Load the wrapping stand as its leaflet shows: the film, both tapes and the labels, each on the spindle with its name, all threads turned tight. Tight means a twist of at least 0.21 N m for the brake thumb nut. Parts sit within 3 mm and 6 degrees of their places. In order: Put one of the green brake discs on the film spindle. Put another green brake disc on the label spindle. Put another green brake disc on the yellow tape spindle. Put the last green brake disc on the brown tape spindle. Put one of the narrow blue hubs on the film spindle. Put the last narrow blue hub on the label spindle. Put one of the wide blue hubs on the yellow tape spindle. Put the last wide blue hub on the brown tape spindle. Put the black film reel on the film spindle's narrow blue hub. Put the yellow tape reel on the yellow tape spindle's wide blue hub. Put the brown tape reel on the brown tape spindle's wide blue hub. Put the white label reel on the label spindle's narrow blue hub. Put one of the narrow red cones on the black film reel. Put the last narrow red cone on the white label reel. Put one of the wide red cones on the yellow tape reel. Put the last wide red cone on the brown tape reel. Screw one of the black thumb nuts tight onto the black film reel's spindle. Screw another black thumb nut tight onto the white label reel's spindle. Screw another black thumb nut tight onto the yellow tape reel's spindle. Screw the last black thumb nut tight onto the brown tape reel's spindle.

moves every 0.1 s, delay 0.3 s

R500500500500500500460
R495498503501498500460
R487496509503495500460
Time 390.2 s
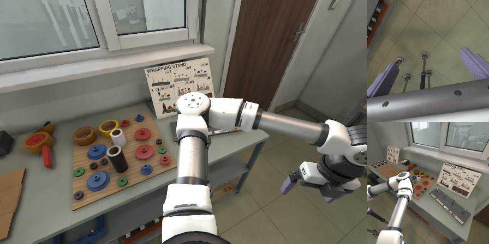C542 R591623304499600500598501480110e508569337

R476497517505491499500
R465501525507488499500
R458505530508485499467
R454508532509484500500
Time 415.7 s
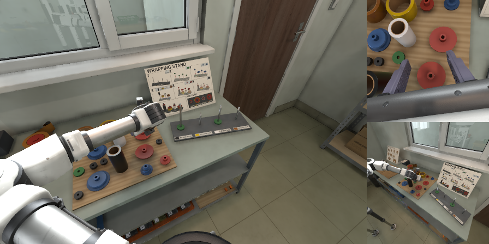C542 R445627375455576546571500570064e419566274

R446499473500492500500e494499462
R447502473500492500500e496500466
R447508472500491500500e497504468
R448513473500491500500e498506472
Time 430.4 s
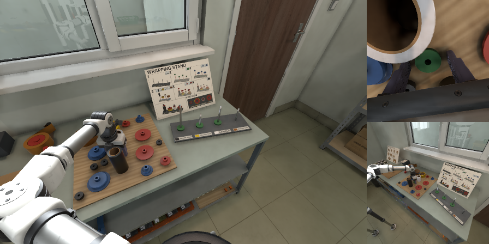C542 R421664369500600500600500502064e420584281

R500500500500500500495
hold
R500500500500500500495
hold
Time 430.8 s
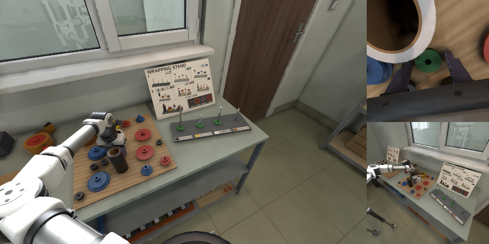C542 R421664369500600500600500502055e420584281

R500500500500500500495
hold
R501500500500500500495
hold
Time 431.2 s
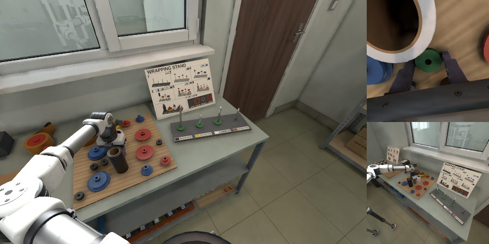C542 R421664369500600500600500502045e420584281

R500500500500500500495
hold
hold
hold
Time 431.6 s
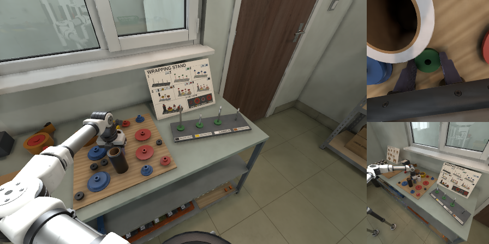C542 R421664369500600500600500502040e420584281

R501489500500500500505
R503478500
R513474502500499500500
R526480504
R541485508499498500500
R550487509500497500500
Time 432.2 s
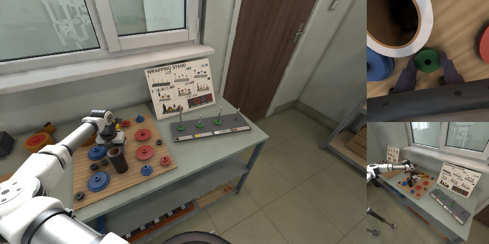C542 R421659369500600500600500502040e420580280

R555488510500496500500
R556491511500497499500
R555492513499497499500
R555494514500497499500
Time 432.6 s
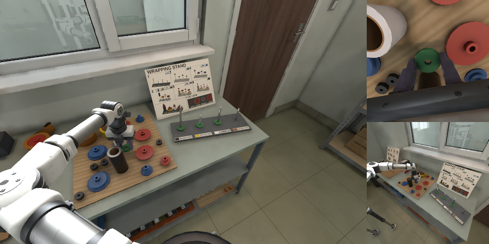C542 R438653372499600500600501506040e422576285

R555495514500497500500
R555497515500497500500
R555498516500497500500
R555500518500497499500
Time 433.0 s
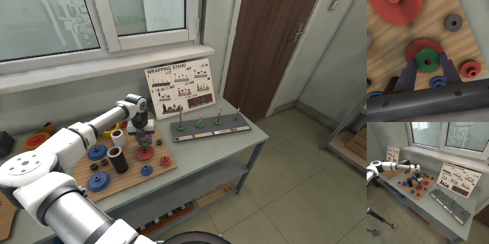C542 R460650377500600500599500510040e428575296

R554501519500497499500
R553502521500497499500
R552504523500497500500
R551506525500497500500
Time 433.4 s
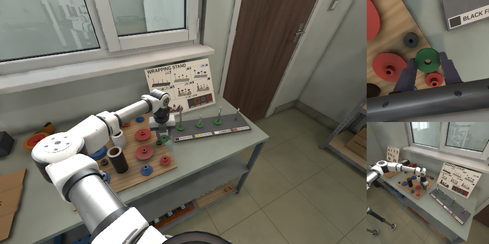C542 R482649384500600500599500515040e438575309

R549510528501497500500
R546512530501497500500
R538514529500497500500
R529514526500497500500
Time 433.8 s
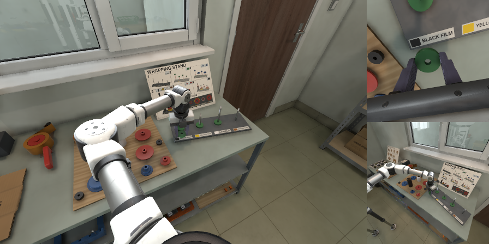C542 R502651394500600499598500519040e454578322

R516515518
R506515509
R500516503
R499515500
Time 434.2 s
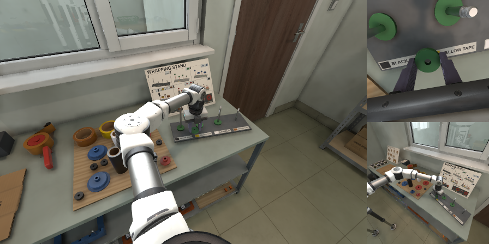C542 R517656405500600499597501523040e470582331

R500510500
hold
R500500500
hold
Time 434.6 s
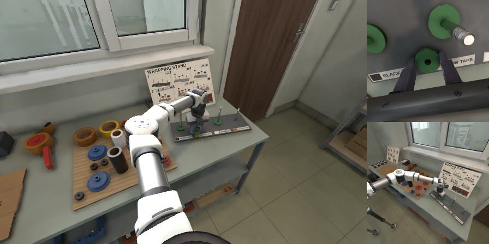C542 R517663406500600499597500523040e471585331

hold
R500500500500500500518
hold
hold
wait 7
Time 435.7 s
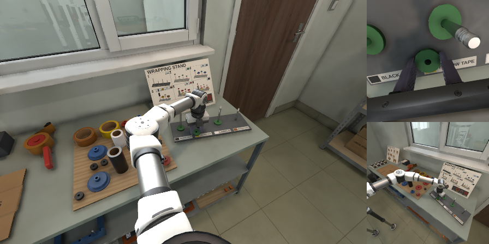C542 R517663406500600500597500523042e471585331

R500500500503500501500
R500500501507500502500
R499499502512500503500e484497493
R498497502516500504500
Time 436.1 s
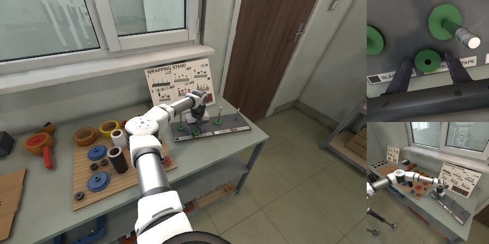C542 R517663406499600501597500523058e470585331

R499497502518500504500
R499497502519500504500
R500498502519500504500
R500499502519500504500
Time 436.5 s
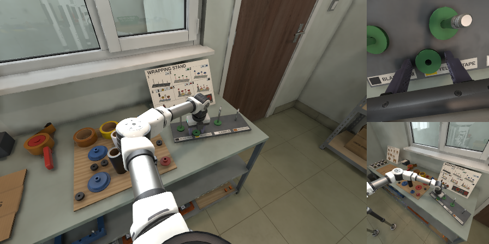C542 R517663407494598521597501523058e463584328

R500500501519500505500
R499501501519499505500
R500500501517500504500
R500499501513500503500
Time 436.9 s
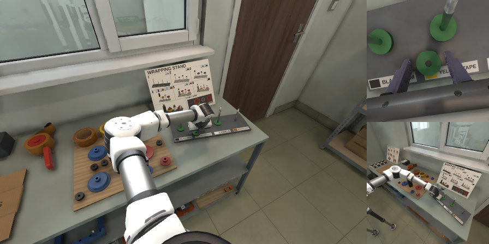C542 R517662407489588545597501523058e458581325

R500499500509500502500
hold
hold
hold
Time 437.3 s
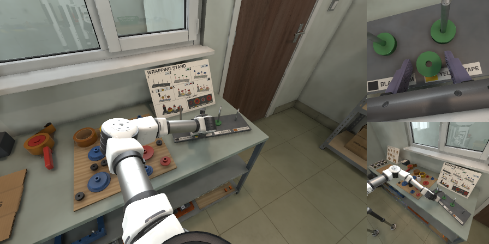C542 R517662408485577562597501523058e457582324

R499500500500500500495
hold
hold
hold
R500500500500500500495
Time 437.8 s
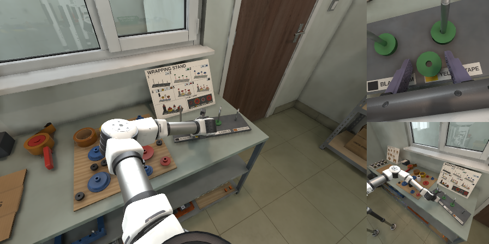C542 R517662408485577563597500523058e456582324

hold
R500500500500500500495
hold
R500501500500500500495
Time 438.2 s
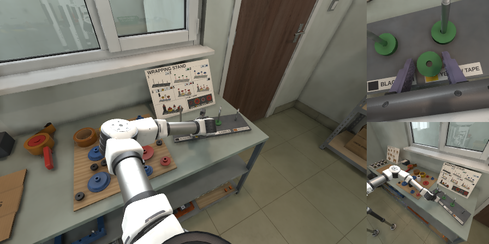C542 R517662408485577563597500523049e456582324

hold
R500500500500500500495
hold
R500500500500500500495
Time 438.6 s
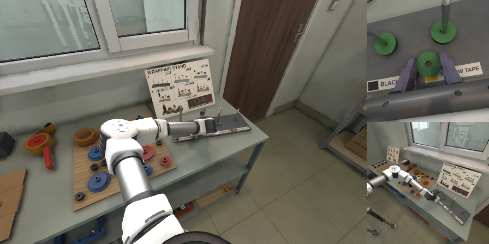C542 R517662408485577563597500523040e456582324

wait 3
R501489500
R504477501500501500500
R515469503500503500500e504486502
R528471504500505500500
R542474506499507500500
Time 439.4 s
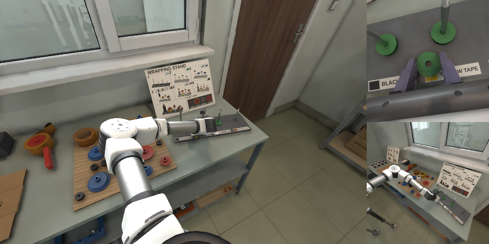C542 R517658408485576563597500522040e456579324

R550472509500508500500
R554475511500508500500
R554479514500508500500
R554481517500508500500
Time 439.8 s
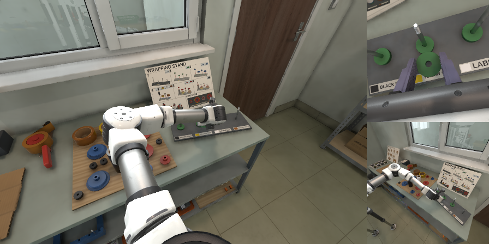C542 R532644410491577563599500514040e464572328

R554482518500508499500
R553484522501508499500
R552487526501508500500
R548492531500508500500
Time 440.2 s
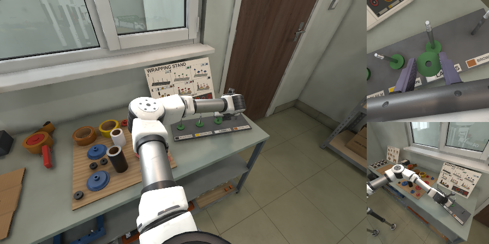C542 R553636417497577564600501503040e480570334

R543495535500508500500
R531499534501506499500
R520502528501505499500
R508502517
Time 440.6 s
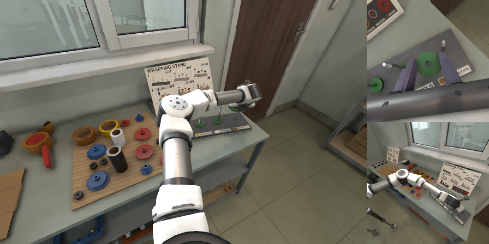C542 R573633429504577563600501492040e499572337

R502501507
hold
hold
hold
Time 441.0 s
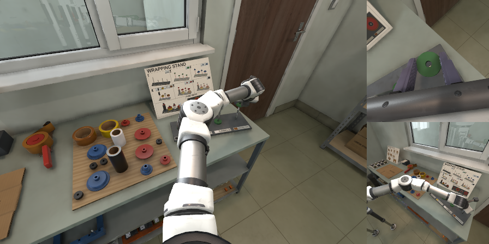C542 R578633436508577563599500488040e509576337

hold
R499507499
R499514499
R499518499
R500516500
R500517500
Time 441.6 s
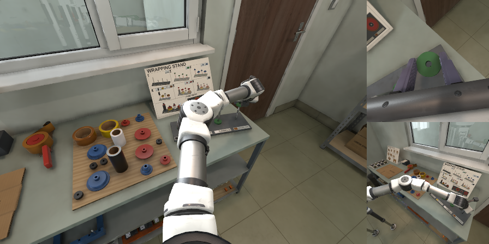C542 R578635436508577564599500488040e508577338

R500524500
R500536500
R500547499
R498550501
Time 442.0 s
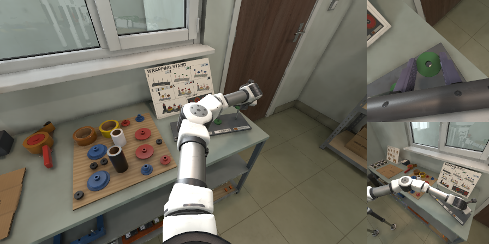C542 R578638437508576565599499488040e508579338

R498539502501499501505
R498529502500500501505
R498521502500500501521
R498511502
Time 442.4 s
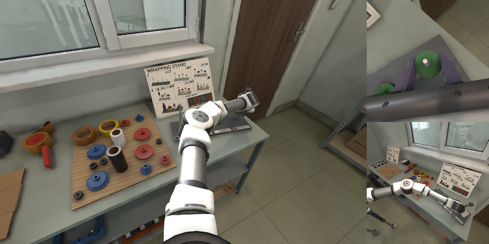C542 R578653436508577564599500488040e511587337

hold
hold
hold
hold
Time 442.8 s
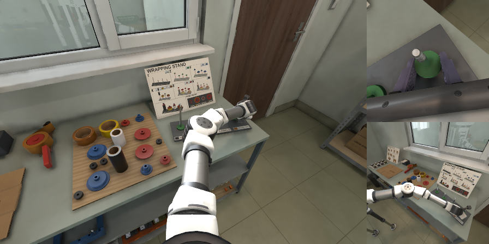C542 R578660436508577564599500487040e512590337

hold
hold
hold
hold
hold
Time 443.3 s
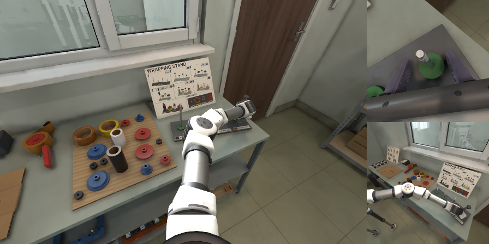C542 R578660436507577564599501488061e513590337

hold
R500493489
R498485479500500500495e474487502
R493479474e466484502
R488481474500499500500
R477486475500498500500
R465489477500497500500
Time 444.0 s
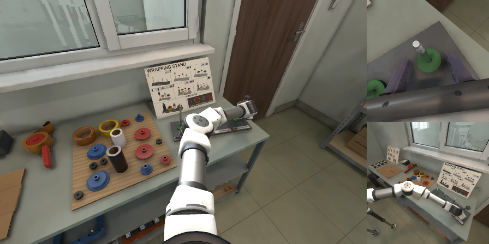C542 R577657431508577564599501487061e505586337

R453491478500496500495
R448492479499496500500
R445494480499496500495
R444495481500496500500
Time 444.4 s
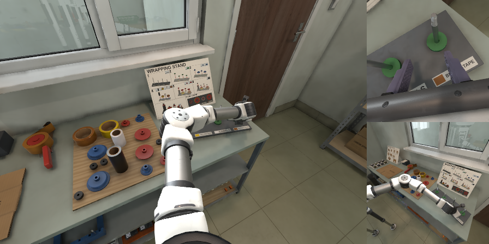C542 R567651421506576564600500490051e488580336

R443496482500496500496
R442496484500496500500
R442497486499497500500e455493476
R442497488500497501500e457495474
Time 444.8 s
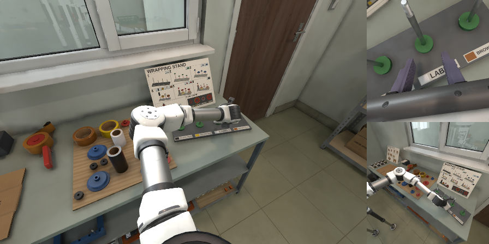C542 R546649413503576565600500496042e468575330

R442497489500496501500e462493474
R442497491500496500500e464491472
R442498493500496500500e465492470
R441498495500496500500
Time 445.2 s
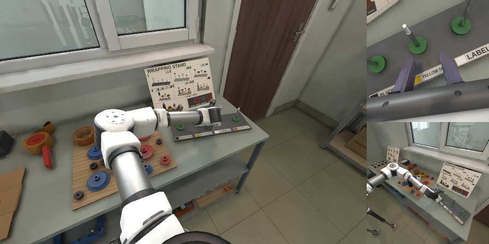C542 R523647407500576565600500500042e450572320

R441498497500496500500
R441499499499496500500
R442499503499496500500
R442499506500496500500
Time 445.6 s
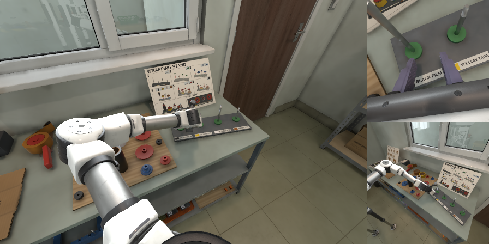C542 R500646404496576565600500506042e438570308

R443500509500496500500
R443500512500496500500
R445500518500497500500
R446500522501497500500
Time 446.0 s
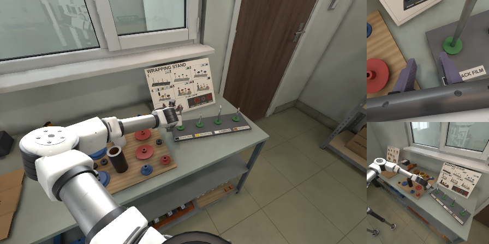C542 R476646405493577564599500511042e431567299

R449501527501496500500
R452502531500496501500
R457502536500496500500e512515520
R461502539500496500500e515522522
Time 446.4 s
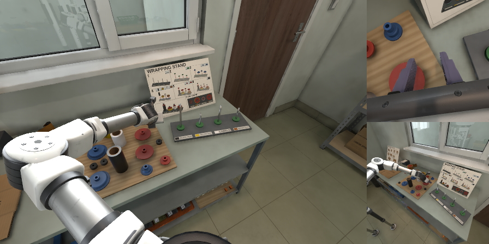C542 R454646413490577564599500516042e430568298

R470502535e516522522
R480503527500498500500e516517520
R491501516
hold
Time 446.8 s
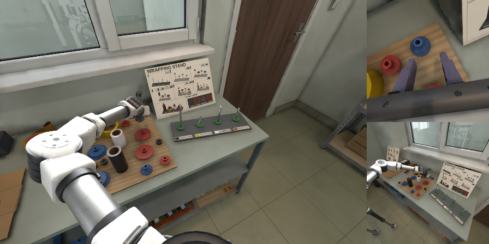C542 R437647427487577562598500521042e435575306

R500499501
hold
hold
R500506507
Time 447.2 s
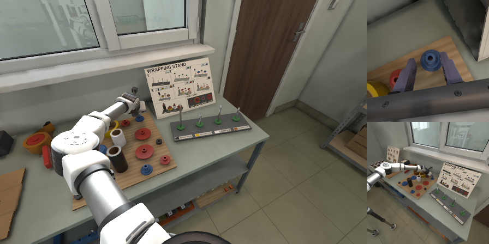C542 R433648432486577562598500522042e438577309

R498512513501500501500
R499517513
R499519507
R499518502
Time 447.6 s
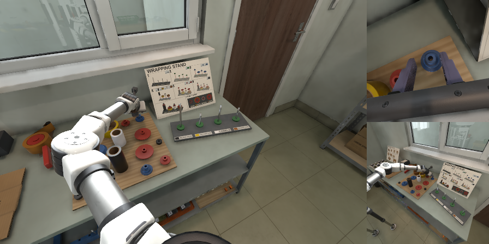C542 R433649434486577562598500522042e440579311

R500516500
R500509500
hold
hold
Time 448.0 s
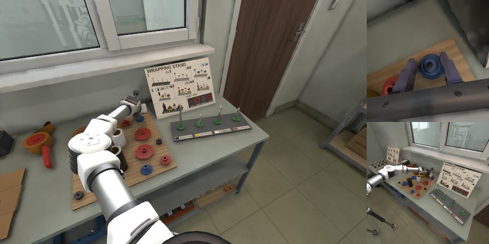C542 R433656436485576563598501522042e443584313

R500500500500500500495
hold
hold
hold
R500500500500500500495
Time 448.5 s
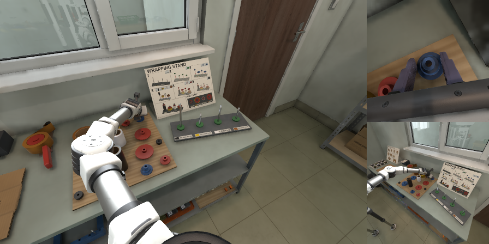C542 R433657436485576563598501522042e443585313

hold
R500500500500500500495
hold
R500500500500500500495
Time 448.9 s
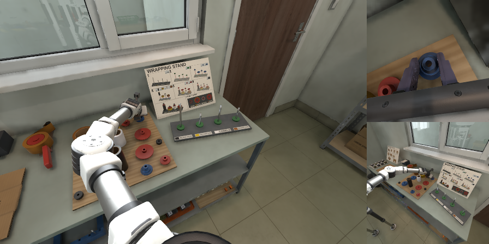C542 R433657437485576563598501522032e443585313

hold
R500500500500500500495
hold
R500500500500500500495
